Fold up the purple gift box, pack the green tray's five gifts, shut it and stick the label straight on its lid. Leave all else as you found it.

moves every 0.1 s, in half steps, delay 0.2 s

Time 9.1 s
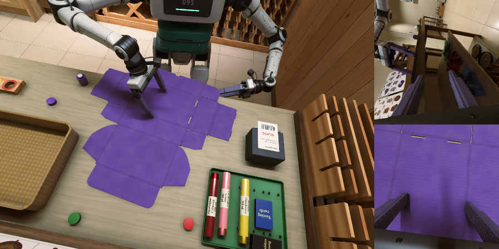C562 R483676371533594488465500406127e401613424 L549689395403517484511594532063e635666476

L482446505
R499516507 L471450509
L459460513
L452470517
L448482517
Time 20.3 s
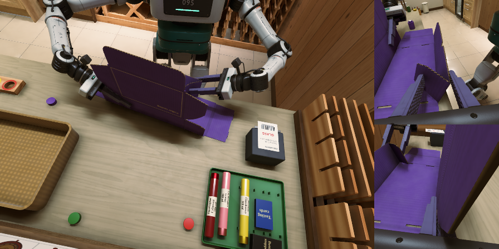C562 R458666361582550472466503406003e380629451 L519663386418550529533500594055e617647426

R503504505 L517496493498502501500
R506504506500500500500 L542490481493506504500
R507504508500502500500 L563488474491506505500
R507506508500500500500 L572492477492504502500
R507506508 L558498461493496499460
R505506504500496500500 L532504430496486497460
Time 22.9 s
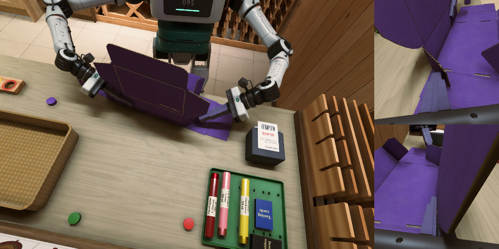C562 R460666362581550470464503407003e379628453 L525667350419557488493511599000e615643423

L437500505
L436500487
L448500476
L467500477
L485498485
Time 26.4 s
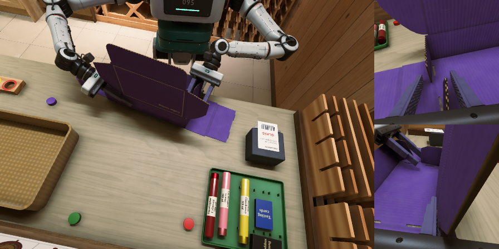C562 R460666362581550470463502407003e379628453 L518670359465558426410499543060e615638421

L495502478498492501460
L496502489498496501460
L499504494497498499460
L498504496497498499460
L499504498497498499468
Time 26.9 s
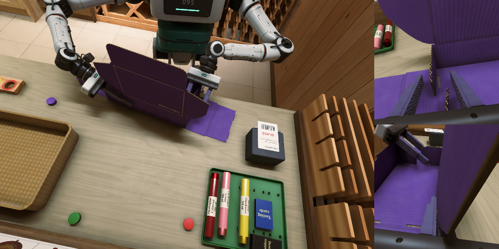C562 R460666362581550470463503407003e379628453 L516669353469558425407499538043e611638418

hold
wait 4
R500506500500500500540
R500506500500500500540 L499504498
R500506500500500500540
R500506500500500500540
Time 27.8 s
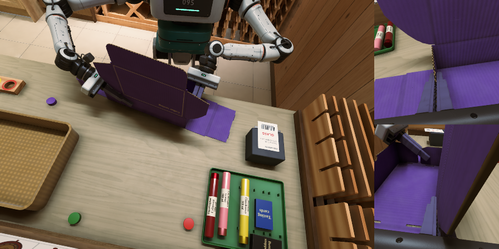C562 R460666362581550470463503407003e379628453 L517669353470558424407500537003e610638418

R500506500500500500540
R501498497499500498540
R501498497499500498537
hold
hold
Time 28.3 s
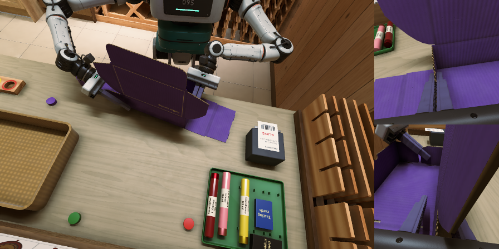C562 R460667362581550470464503407043e379628453 L516669353470558424407500537003e610638418

hold
hold
hold
R482500510498500505500
R453500526492500511500
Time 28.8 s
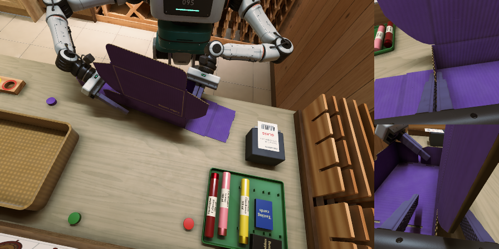C562 R460667362581550470464503407080e379628453 L516669353470558424407500537003e610638418

R433498537488502516500
R429500541489502517500
R435502547492500514500
R444506556
R474504560
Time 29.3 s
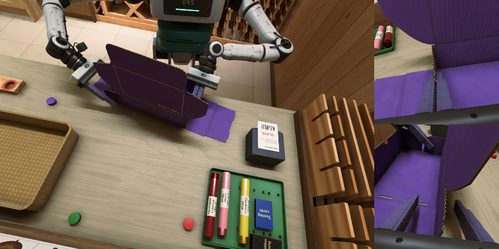C562 R444667372574557464463490408080e374624469 L516669353470558424407500537003e610638418

R518502561
R551502552
R570502537
R578500517 L502504499500498500500
R579500493
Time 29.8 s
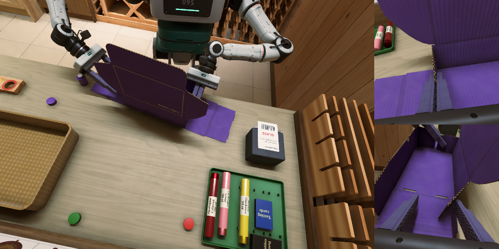C562 R449668386573557463463489408080e373621481 L516669353470557424407500537003e610638418

R567500481
R548500483
R510490497
R465472519
R436458533 L498504501
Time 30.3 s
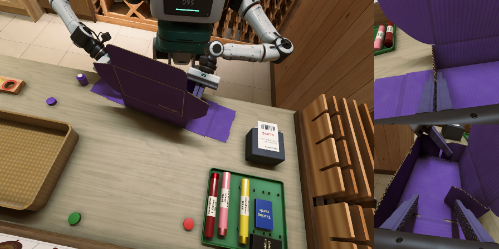C562 R463667384574557464463490408080e374624472 L517669353470557424407500536003e610638418

R430456539
R434458541e499488569
R438460545e504496569
R461472558
R495492574
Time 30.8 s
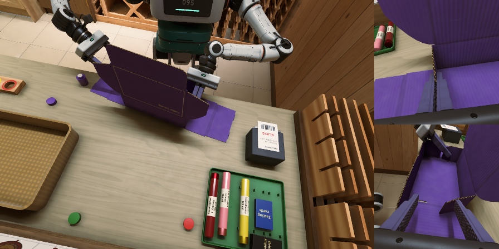C562 R446655395574557464463489408080e374619491 L516669353470557424407500537003e610638418

R519520563
R526554531
R519566489
R504554454
R503534430
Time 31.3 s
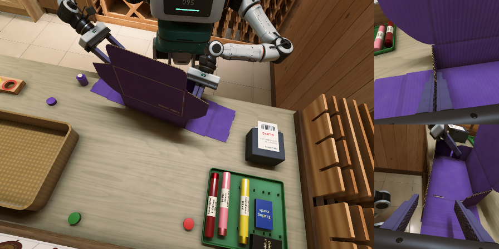C562 R449663406574557464463489408080e376617501 L516669353470557424407500537003e610638418

R516516421
R539504426
R563500445
R580500458
R584500465
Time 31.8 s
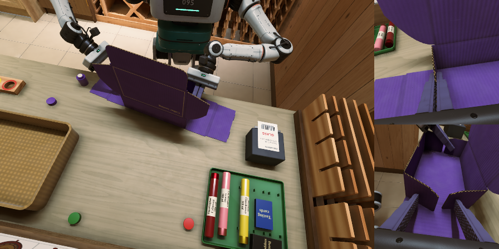C562 R456668388574557465464490407080e373622478 L517669353471557423407500536003e610638418

R573498471
R551498481
R528500489499500498540
R511500496499500498540
R502500499500500500540
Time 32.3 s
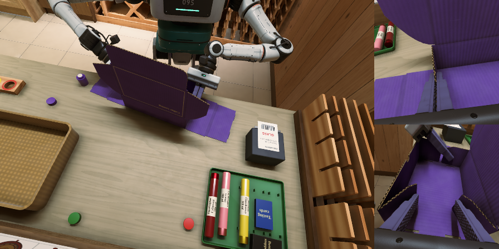C562 R473667381574557465464490407080e376625463 L517669353470557424407500536003e610638418

R500500500500500500540
R497502499500500500521
R499502503
hold
hold
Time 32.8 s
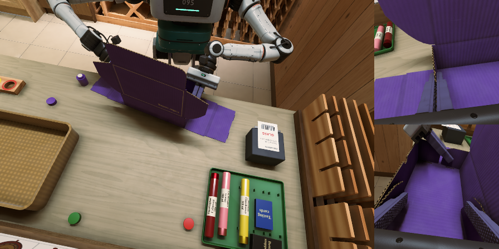C562 R473667381574557465464490407128e376625463 L516669353469557424407500537003e610638418

hold
R474494510
R445484521
R434480525
R436482524
